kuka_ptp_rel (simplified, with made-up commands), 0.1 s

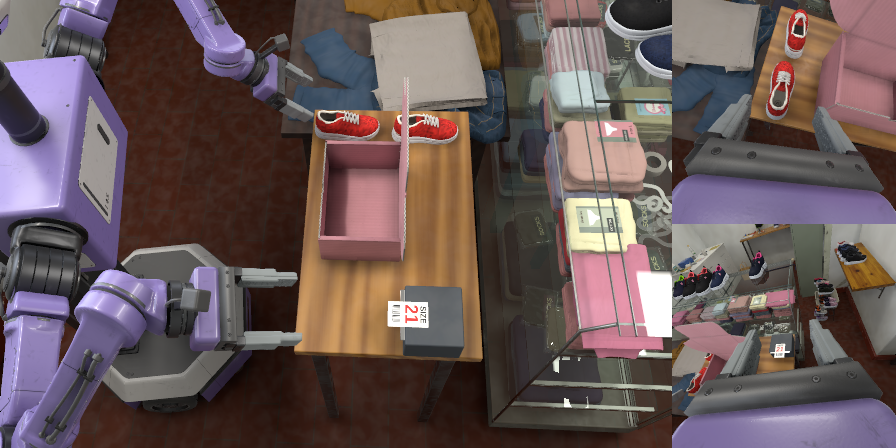R joints 144 92 84 118 58 84 7, 488 -405 440, 92 4 -38, 1 -100 -7, 69. L joints 143 50 36 133 41 59 73, 521 191 133, 70 -4 -71, -6 -100 0, 86. Torso joints 659. Camera 559 -689 1196, 0 47 -88, 100 -9 -5

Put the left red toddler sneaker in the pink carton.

R: PTP_REL {A1 -1.26, A2 -1.37, A3 -1.47, A4 -1.18, A5 3.10, A6 -2.41, A7 -2.27}
R: GRIP(63.2)
L: PTP_REL {A1 -0.58, A2 0.09, A3 -0.14, A4 -0.38, A5 -0.72, A6 -0.58, A7 0.21}
L: GRIP(84.4)
